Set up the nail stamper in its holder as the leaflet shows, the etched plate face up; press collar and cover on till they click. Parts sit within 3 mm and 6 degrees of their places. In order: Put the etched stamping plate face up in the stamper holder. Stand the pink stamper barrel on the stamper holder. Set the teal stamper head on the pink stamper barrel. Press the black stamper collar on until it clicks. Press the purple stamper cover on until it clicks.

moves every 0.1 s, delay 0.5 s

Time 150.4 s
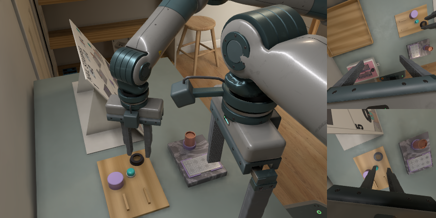C539 R483647379501600500598499481038e535552441 L528604320500600500480500598128e579550254

R501500500500501501500
hold
hold
hold
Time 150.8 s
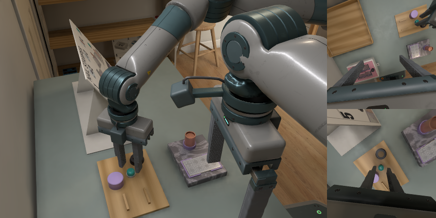C539 R478657376501600500592499462038e533560434 L528604320500600500480500598128e579550254

R501504501
R501508501
R501511501499500500500e500507495
R501510501e500507496
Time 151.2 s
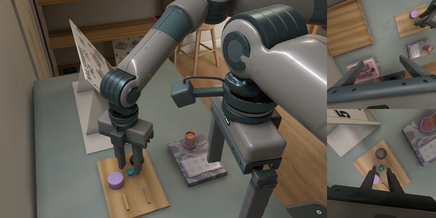C539 R478658376500600500592500460038e533560434 L528604320500600500480500598128e579550254

hold
hold
hold
hold
R501499500500500500480
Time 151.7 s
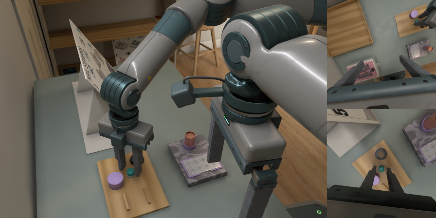C539 R478660376500600500592500460038e533561433 L528604320500600500480500598128e579550254

hold
hold
hold
R502493500
R502481501500500501497
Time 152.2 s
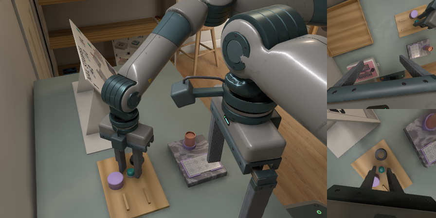C539 R478662376500600500592500460038e533562433 L528604320500600500480500598128e579550254

R503468501500496501500
R505459503500489500500
R511457506500482500500
R518460511500478500500
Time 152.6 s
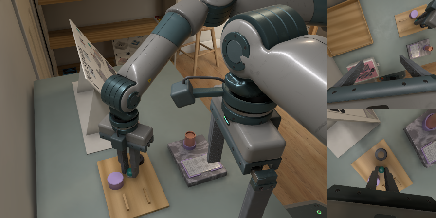C539 R478662376500600500592499460021e533562433 L528604320500600500480500598128e579550254

R527467516500477500500
R533476520500476500500
R538484523500476499500
R540491524500475499500
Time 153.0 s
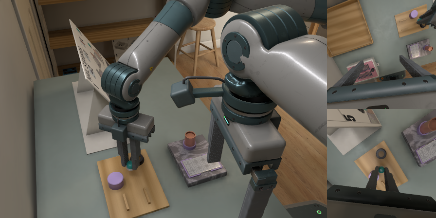C539 R479652376500600500594500466021e534557435 L528604320500600500480500598128e579550254

R542495524501476499500e509490534
R542498524501476499500e510491533
R542499525501476499500e510493532
R542500525500475499500e511495533
